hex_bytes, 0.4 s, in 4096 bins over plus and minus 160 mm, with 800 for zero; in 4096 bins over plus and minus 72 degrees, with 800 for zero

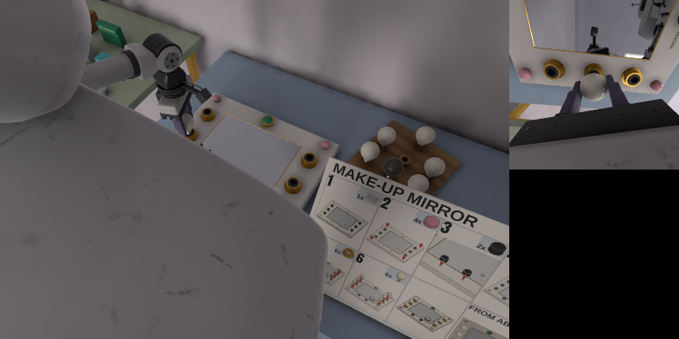R -222 698 613, 0 100 0, -22 0 -98, 43. Base. Camera 787, -5 83 55, 100 6 0

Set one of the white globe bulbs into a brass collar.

8097FC8038047FDD53A3F800800800
